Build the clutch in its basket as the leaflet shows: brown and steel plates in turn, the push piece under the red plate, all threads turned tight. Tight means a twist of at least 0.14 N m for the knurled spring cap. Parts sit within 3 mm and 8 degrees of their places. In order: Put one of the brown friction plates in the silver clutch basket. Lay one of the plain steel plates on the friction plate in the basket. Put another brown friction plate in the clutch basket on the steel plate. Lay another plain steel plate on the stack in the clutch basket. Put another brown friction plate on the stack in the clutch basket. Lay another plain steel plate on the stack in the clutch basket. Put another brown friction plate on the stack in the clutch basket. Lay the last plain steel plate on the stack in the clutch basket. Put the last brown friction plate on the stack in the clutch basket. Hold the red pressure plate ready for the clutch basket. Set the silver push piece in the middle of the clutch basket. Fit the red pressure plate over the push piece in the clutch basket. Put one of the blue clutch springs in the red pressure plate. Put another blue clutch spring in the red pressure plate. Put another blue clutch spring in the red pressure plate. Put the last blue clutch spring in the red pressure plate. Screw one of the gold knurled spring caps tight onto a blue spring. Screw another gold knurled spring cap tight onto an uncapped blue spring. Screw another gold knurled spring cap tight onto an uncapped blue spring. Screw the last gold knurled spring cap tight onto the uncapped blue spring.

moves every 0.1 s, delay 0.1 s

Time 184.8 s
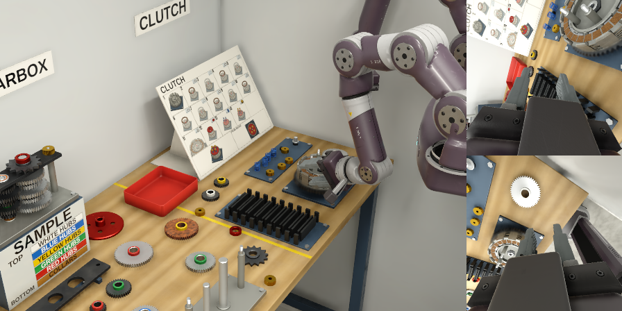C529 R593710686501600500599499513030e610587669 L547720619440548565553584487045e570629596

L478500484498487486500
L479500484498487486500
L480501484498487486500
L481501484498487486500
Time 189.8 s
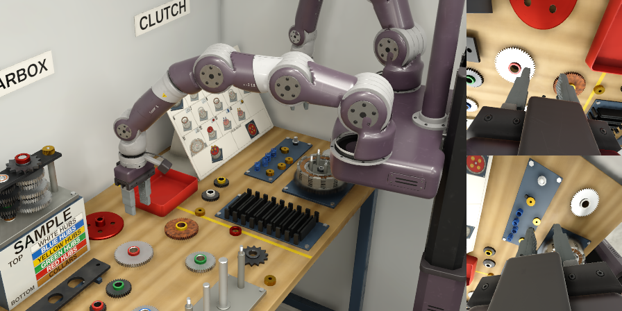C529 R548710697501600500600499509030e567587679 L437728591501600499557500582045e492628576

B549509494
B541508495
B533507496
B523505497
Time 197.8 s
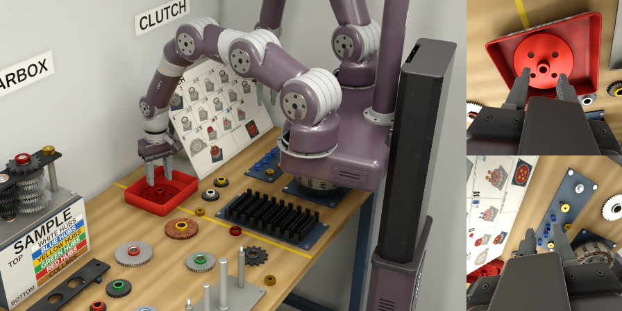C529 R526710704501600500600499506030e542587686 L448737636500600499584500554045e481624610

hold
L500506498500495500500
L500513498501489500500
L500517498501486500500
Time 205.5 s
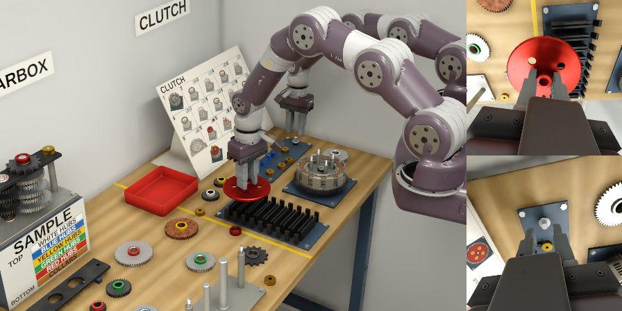C529 R551738713501600499585498447030e585638671 L508717600500600500572500569025e543606571

hold
R501498498
R502497497
hold
R501498498
hold
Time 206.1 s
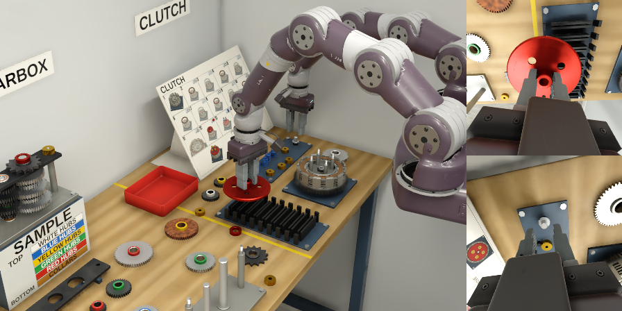C529 R552738713501600499585499447030e585637671 L508717600500600500572500569025e543606571

hold
R502508499501501500500
R503516500
R503517500
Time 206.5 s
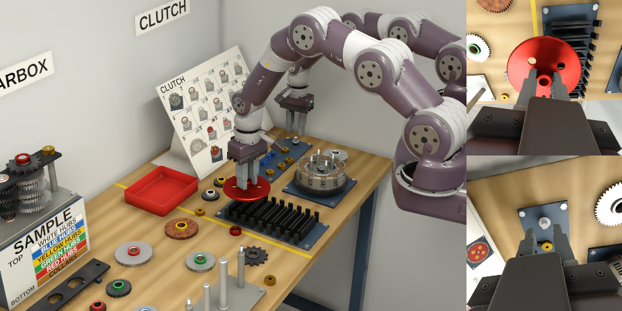C529 R551739713501600500584499446030e585638671 L508717600500600500572500569025e543606571

R501512500
R501506499
hold
hold
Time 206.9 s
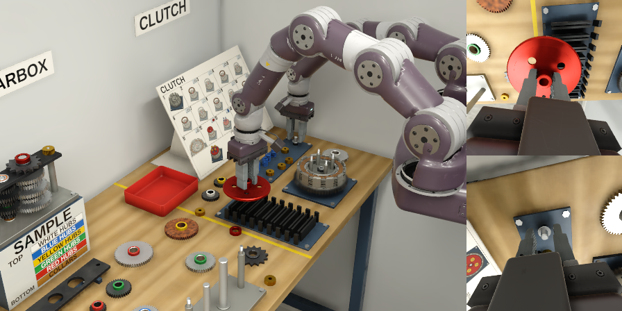C529 R552745713501600500584499446030e585644671 L508717600500600500572500569025e543606571

R500498498500500501470
hold
hold
R501499499
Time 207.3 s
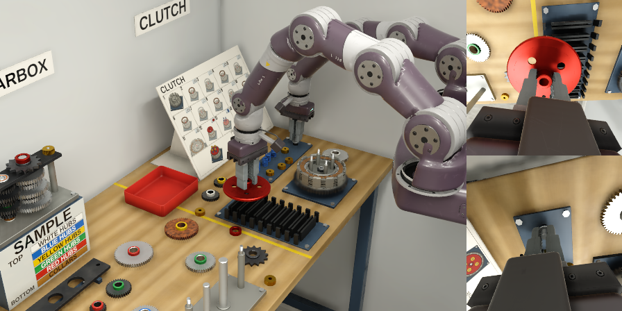C529 R552745713500600500584500446011e585644671 L508717600500600500572500569025e543606571

hold
hold
R501493498
R501486497
R502476490
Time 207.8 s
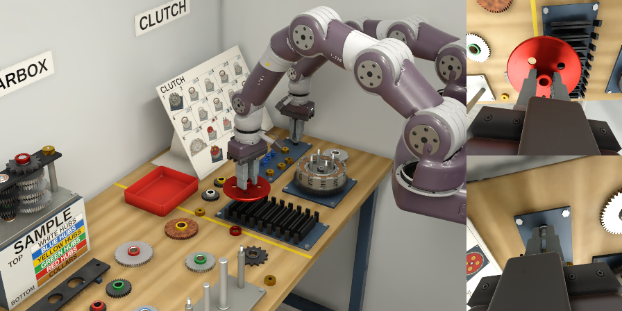C529 R552744713500600500584500446011e585643671 L508717600500600500572500569025e543607571

R505471480
R507468469 L501498498
R509470460
R510472454
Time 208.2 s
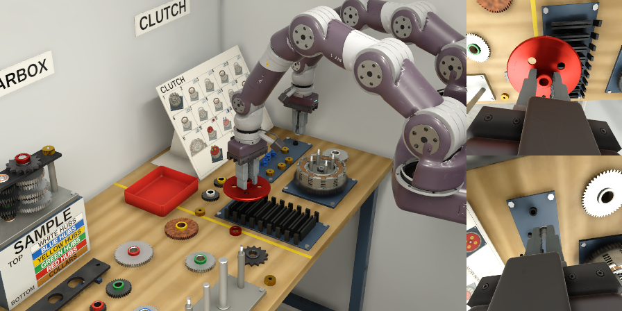C529 R554733704500600501584501446011e585627668 L508717600500600500572500569025e543606571

R511476452499500499500
R511479450
R511480449
R511482449
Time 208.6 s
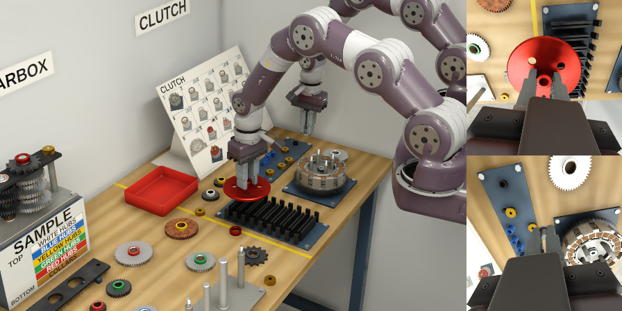C529 R558723684500600501584500446011e585609659 L508717600500600500572500569025e543606571

R512484448
R512488448
R511491449
R510500455
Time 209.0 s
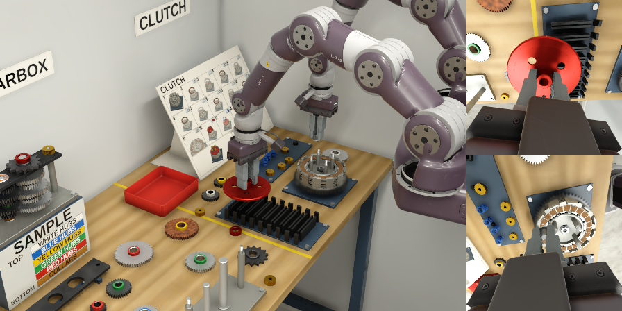C529 R562718664500600501584500446011e585598647 L508717600500600500572500569025e543607571

R508509464
R505519479
R503523492
R501516498500500500500
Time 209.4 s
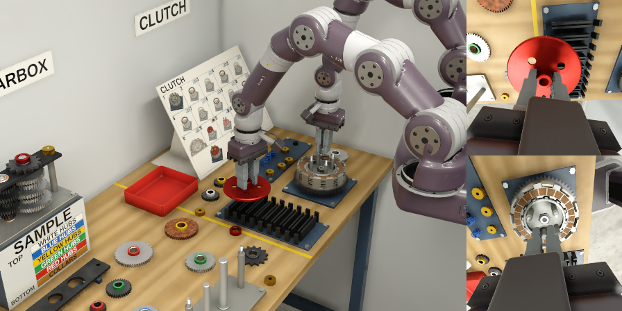C529 R564723651501600500584499446011e582598640 L508717600500600500573500569025e543607571

R501505499
hold
hold
R501499499
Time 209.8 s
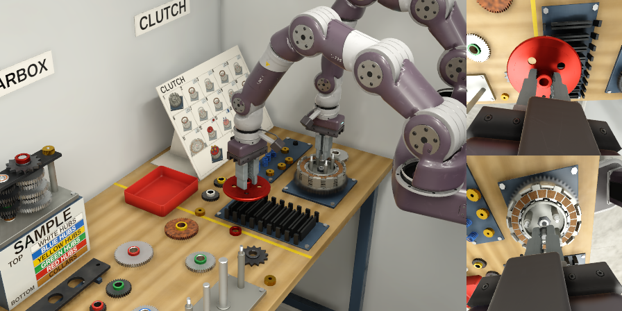C529 R564726651501600500584499446011e580601641 L508717600500600500572500569025e543606571

R500501499
R500503499
R500504499
R501505499
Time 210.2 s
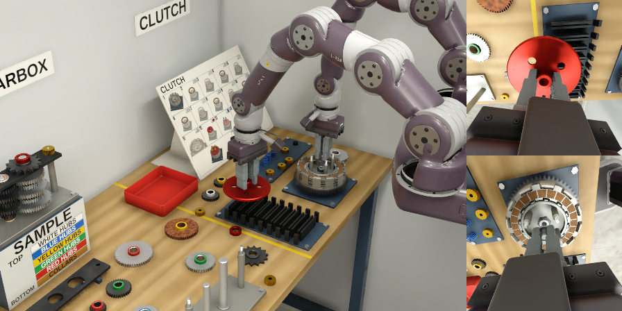C529 R564727651501600500584499446011e580602641 L508717600500600500572500569025e543607571

R502505499
R502505499
R501504499
R500505499
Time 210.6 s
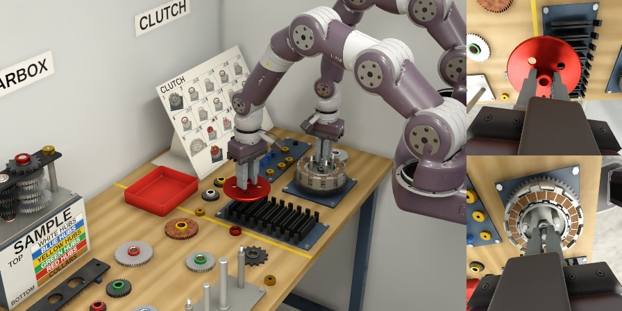C529 R564729651501600500584499446011e579604642 L508717600500600500572500569025e543606571

R500505499
R501505499
R501504499
R501504499
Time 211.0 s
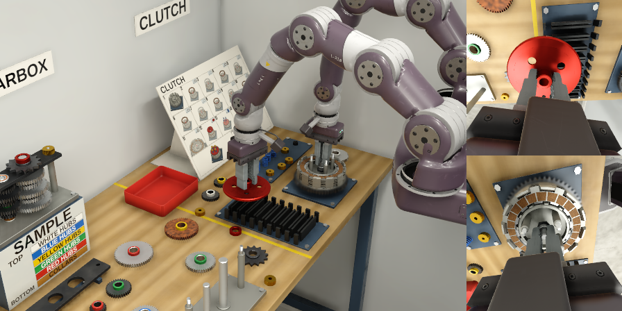C529 R564732651501600500584499446011e578607642 L508717600500600500572500569025e543606571

R501504499
hold
R501499499
hold
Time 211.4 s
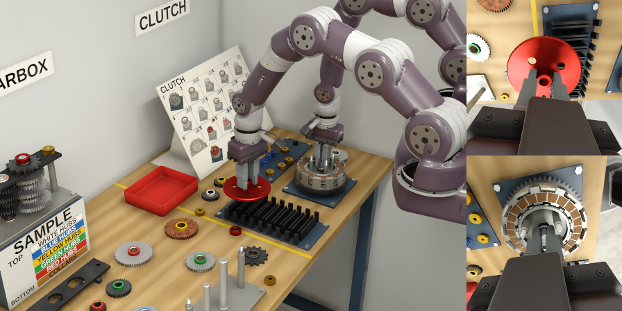C529 R564733651501600500584499446011e578608642 L508717600500600500572500569025e543606571

hold
hold
hold
hold
R501499499500500500511
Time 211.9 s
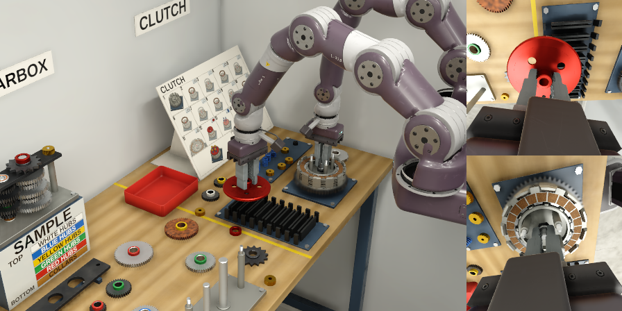C529 R564733651501600500584499446011e578608642 L508717600500600500572500569025e543606571

hold
hold
hold
R501495499
R501486499
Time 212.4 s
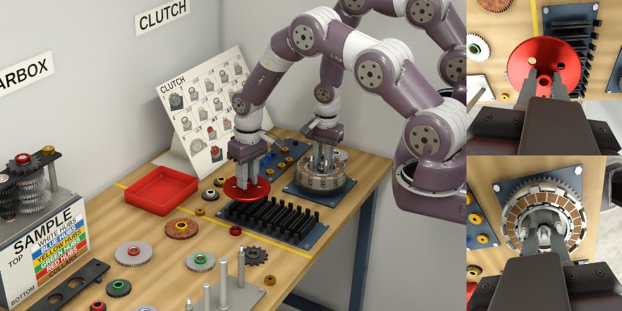C529 R564733651501600500584499446022e578608642 L508717600500600500572500569025e543606571

R501479499
R500476499
R500474504500501500508
R501471513500505500500
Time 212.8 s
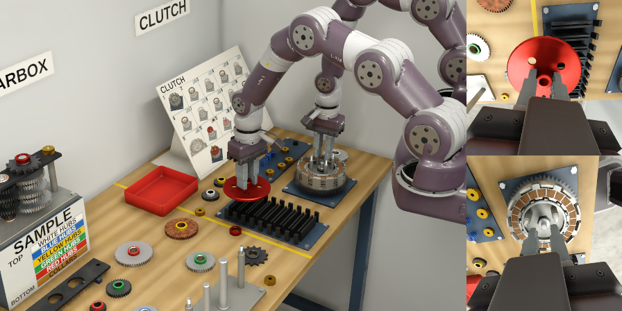C529 R564724651500600500584500446024e581601641 L508717600500600500572500569025e543607571

R501470526500509500500
R501472538500512500500
R502476547500515500500
R502479551500517500500
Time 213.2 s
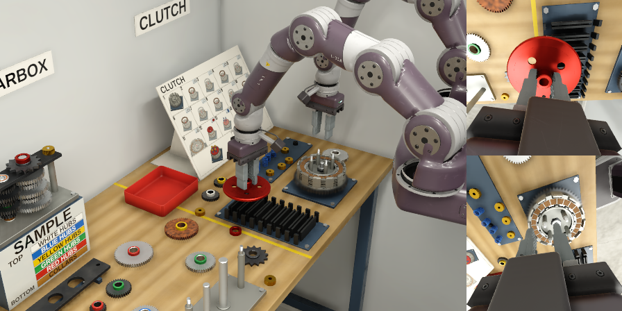C529 R564713664500600500576500435030e588593644 L508717600500600500572500569025e543607571

R502483553500518499500
R502487554500518499500
R502491554501516500500
R502495552501513500500
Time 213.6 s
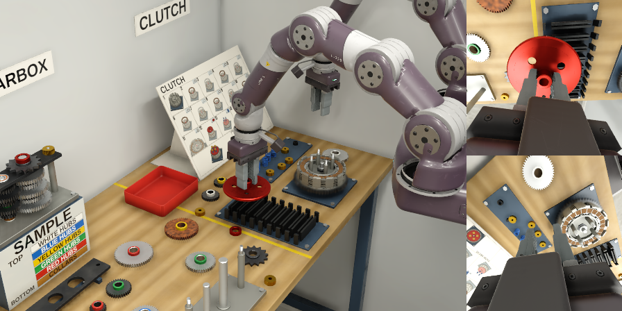C529 R565706686500600499557499418030e593593654 L508717600500600500572500569025e543606571

R502501546501510500500
R502509536501506500500
R502512522
R501508509
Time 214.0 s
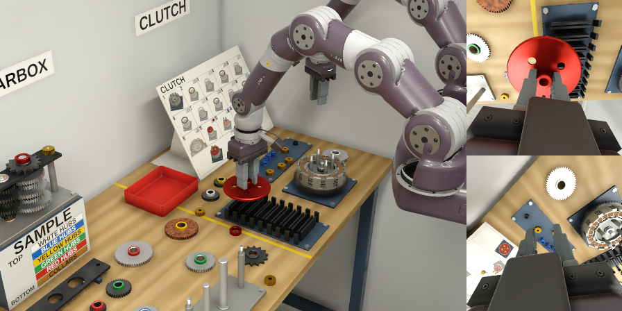C529 R566708704500600499546499411030e595600664 L508717600500600500572500569025e543606571

hold
hold
hold
hold
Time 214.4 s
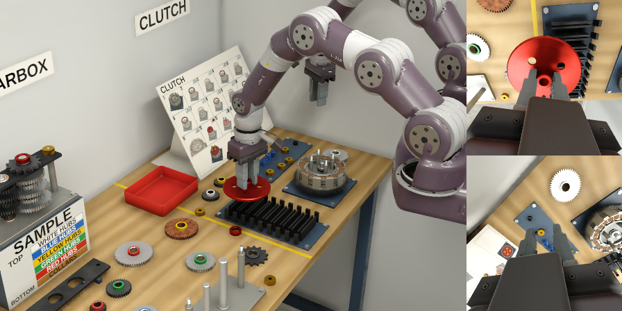C529 R566709705500600499547499411030e595603665 L508717600500600500572500569025e543606571

L510497507500499500500
L520496516500498500500
L528495524500497500500
L533494529500497500500
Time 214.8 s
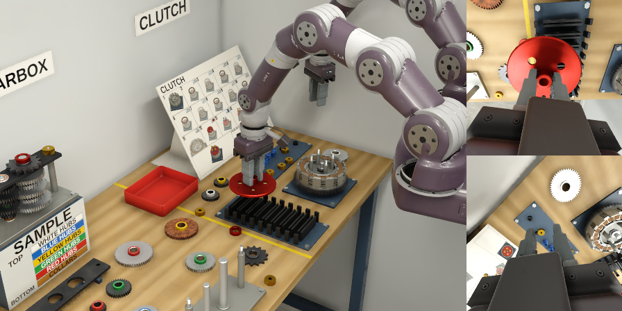C529 R566709705501600500547499412030e595603665 L513716605500600499571501570025e545606573

R501498499 L537494532501496500500
L539495534501494499500
L539496534501494499500
L539496534500494499500
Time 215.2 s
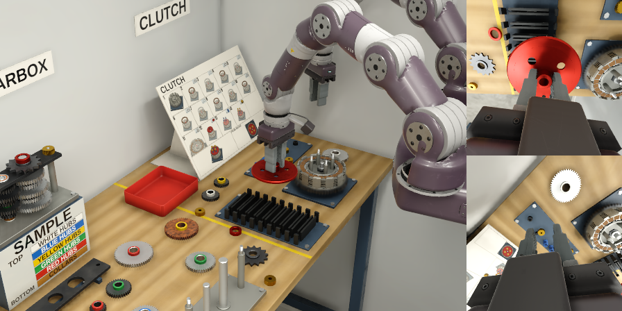C529 R566709706500600500547499412030e595603665 L529715619500600499566500575025e555605581

L540497534500494500500
L540498535501493500500
L540499535501494499500
L539500534501495499500
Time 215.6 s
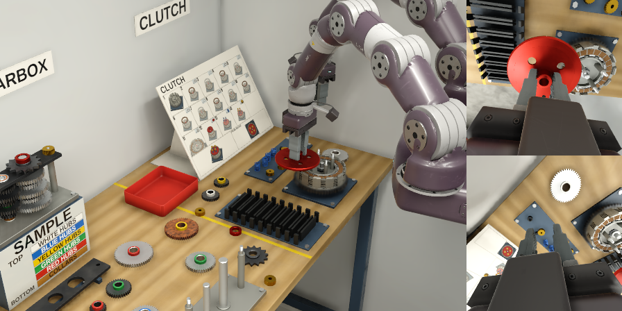C529 R566709706500600500547499412030e595603665 L545714634500600499559501581025e565607589

L537503531501496500500
L532505527501497500500
L525509521
L517511514
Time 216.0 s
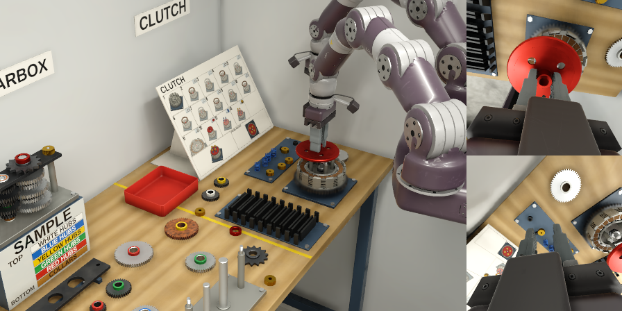C529 R566709706500600500547499412030e595603665 L559716647500600499554501584025e575613596

L509508507
hold
hold
hold
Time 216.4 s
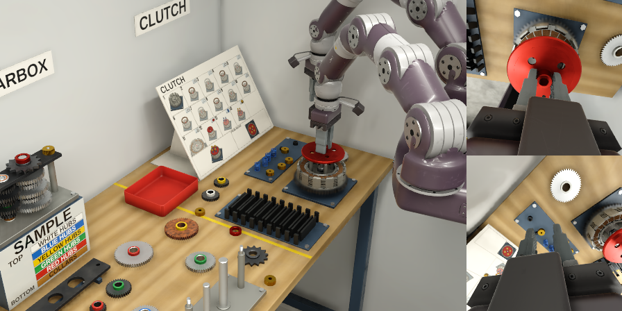C529 R566709706500600500547499412030e595603665 L562719650500600500554500584025e577618598

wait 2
L500499499
L500501500
L500503500
L501504500
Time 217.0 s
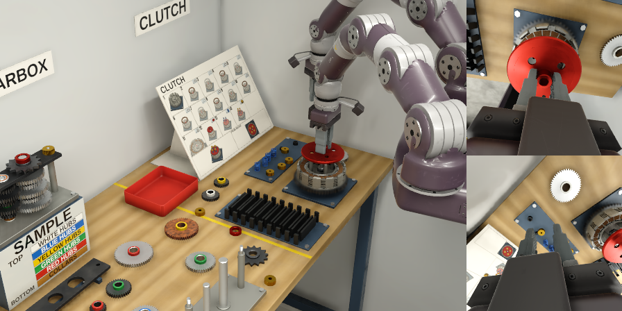C529 R566709706500600499547499412030e595603665 L562720650500600500554500584025e577618598

L501505499
L501505498
L501504498
L501504498
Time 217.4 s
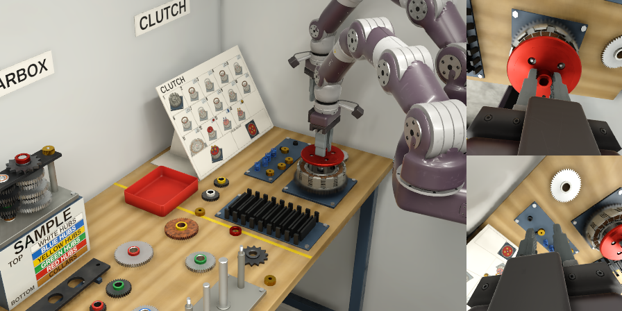C529 R566709706500600499547499412030e595603665 L562722650500600500554500584025e577620599

L500504498
L500505498
L500504499
L501504499
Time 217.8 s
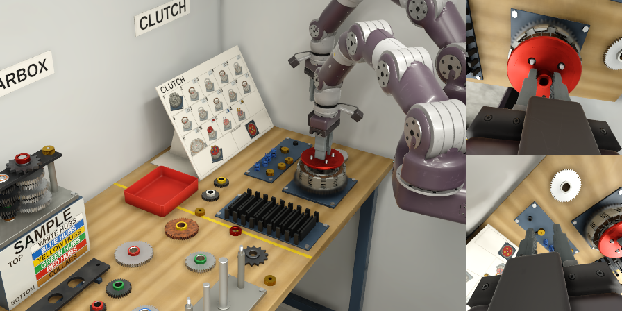C529 R566709706500600500547499412030e595603665 L562725650500600500554500584025e577622599

L501504499
L501505498
L501504498
L500504498
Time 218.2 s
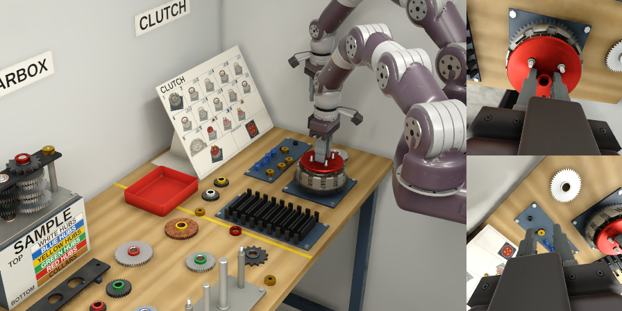C529 R566709706500600500547499412030e595603665 L562727650500600500554500584025e577624600

L500504499
L501504499
L501504498
L501504498
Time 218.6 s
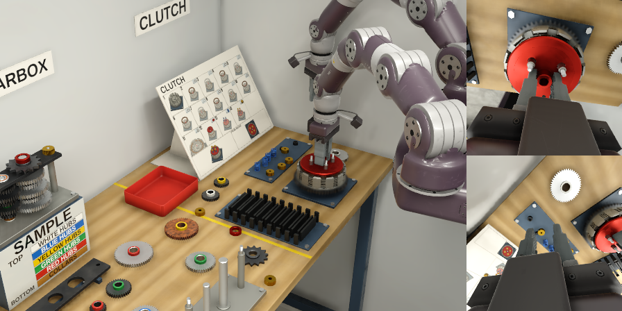C529 R566709706500600500547499412030e595603665 L562729650500600500554500584025e577626600

L500504498
hold
hold
L500499499
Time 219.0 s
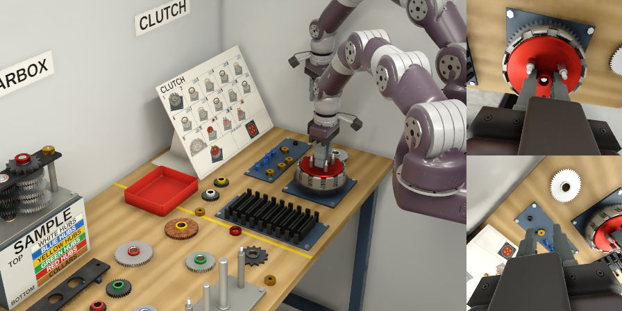C529 R566709705500600500547499412030e595603665 L562731650500600500554500584025e577628600

hold
hold
L501499498
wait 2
L501499498500500499510
L501499498500499499509
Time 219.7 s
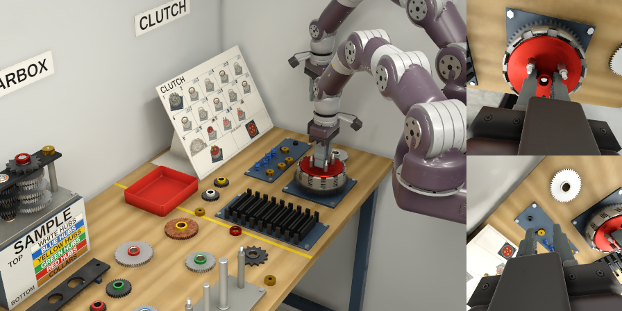C529 R566709706500600499547499412030e595603665 L562731650500600499554500584030e577628600

L500499499500499500500
hold
L501495499
L501488499
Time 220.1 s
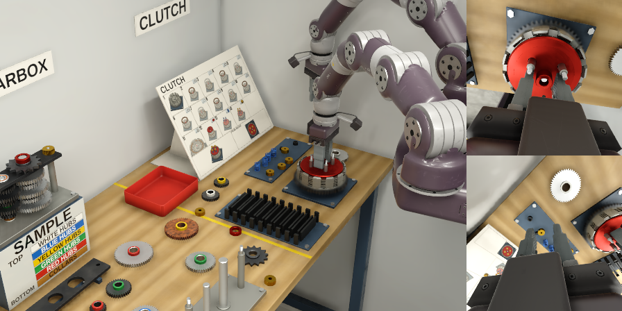C529 R566709706500600500547499412030e595603665 L562731650501600499554500584034e576628600

L500482499
L500479498
L498477495500500500511
L494474489
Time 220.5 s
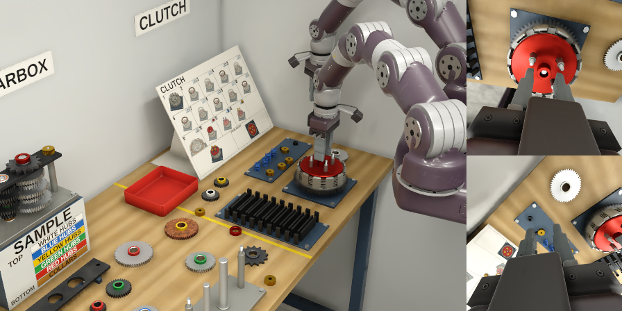C529 R566709706500600499547499412030e595603665 L562724650501600500554500584034e577623599

L489471481
L483472471
L478476463
L475479459
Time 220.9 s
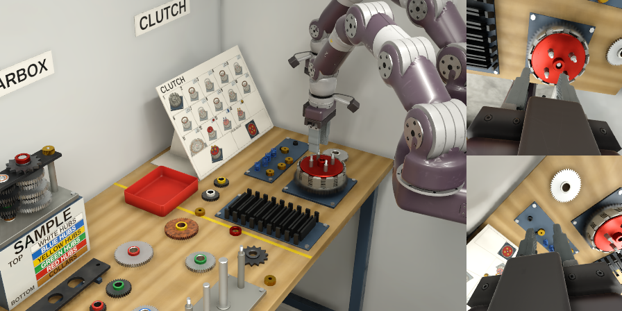C529 R566709706500600499547499412030e595603665 L557713641501600500554500584045e574610594

L474481458
L474484458
L474487458
L474489456
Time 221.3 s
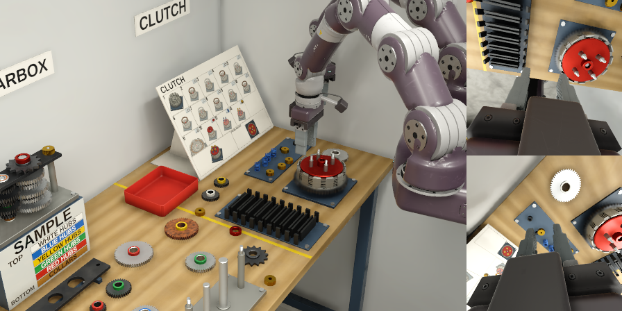C529 R566709705500600499547499412030e595603665 L546706625501600500554499584045e568598585

L474492457
L475496459
L478501464
L483508471
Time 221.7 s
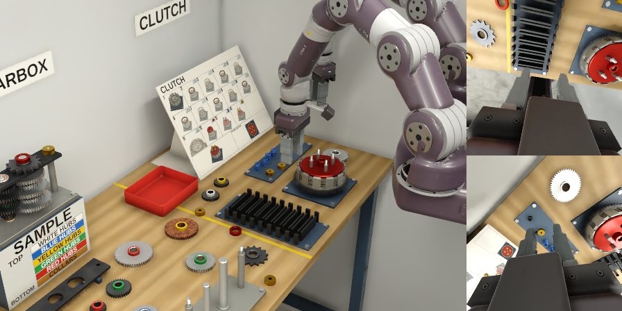C529 R566709705500600499547499412030e595603665 L535703608501600500554499584045e561591575

L489510481
L495506490
hold
hold
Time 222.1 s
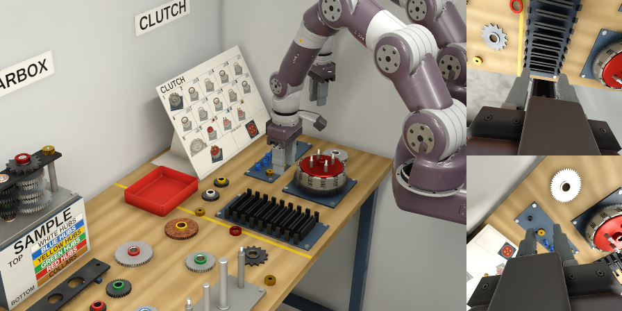C529 R566709706500600499547499412030e595603665 L531706602501600500554500584045e557592572

hold
R491500492500498500500
R480501485500495500500
R471503479500492500500
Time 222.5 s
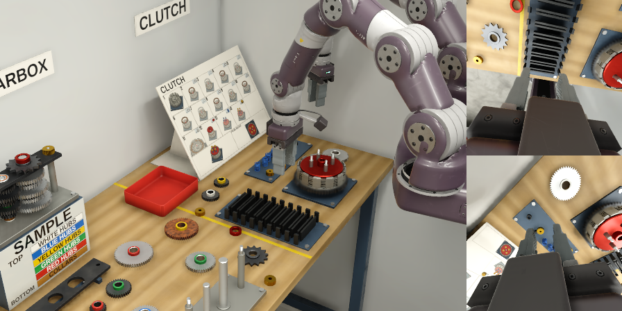C529 R564709704500600499548499412030e594603665 L531706602501600499554500584045e557592572

R466505475500490500500
R462508473500487500500
R461509472500485501500
R460511471500484501500
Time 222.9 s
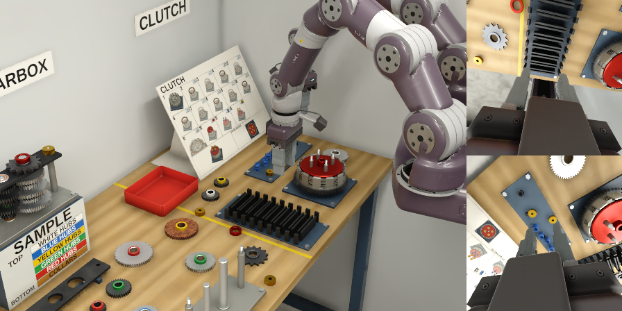C529 R549712694501600499562499421030e586607660 L531706602501600499554500584045e557592572

R461512471500484501500
R463515473500486501500
R467516476500490501500
R475519482500494501500
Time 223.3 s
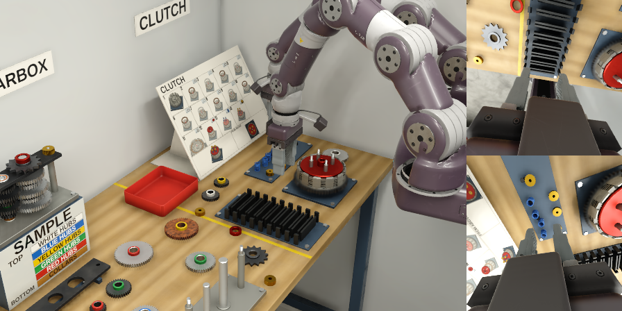C529 R533718684501600500577499436030e576614653 L531706602501600499554500584045e557592572

R483519488500497501500
R492512494
R498504497
hold
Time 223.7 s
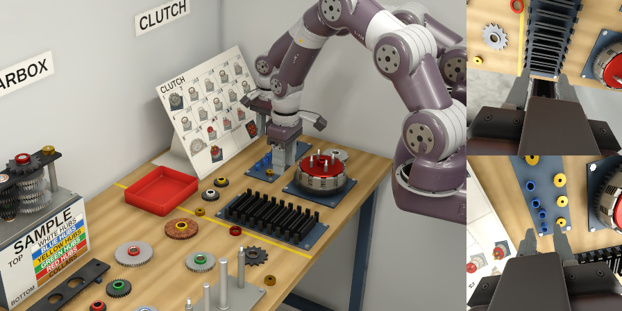C529 R526725680501600500579499439030e571623651 L531706602501600499554500584045e557592572

hold
hold
R501504499e500506501 L500504499e499506501
R501512499e499515500 L501513499e499514501
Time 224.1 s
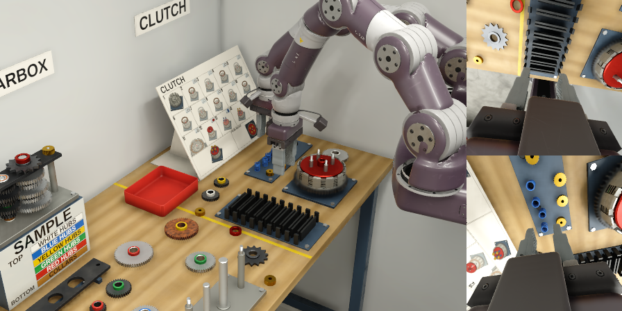C529 R526725680500600500579500439030e571623651 L531706602501600499554500584045e557592572

R501520499e499522500 L501521499e498521502
R501524499e499525501 L500524499e497524503
R501521499e499523501 L500521499e498521502
R501516499e500519500 L501517499e500518500
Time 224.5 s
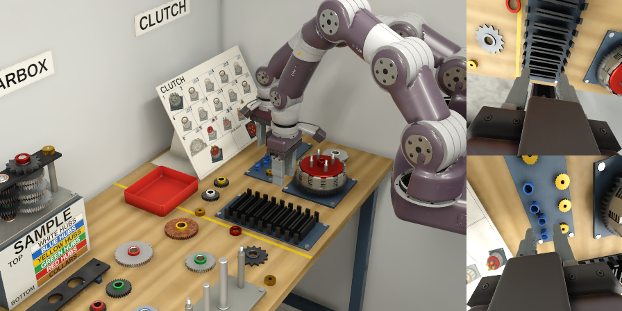C529 R526734680501600499579499439030e570630651 L531716602501600499554500584045e557599573

R501511499e500516500 L501512499e501516499
R501506498e500511500 L501507498e501511498
hold
hold
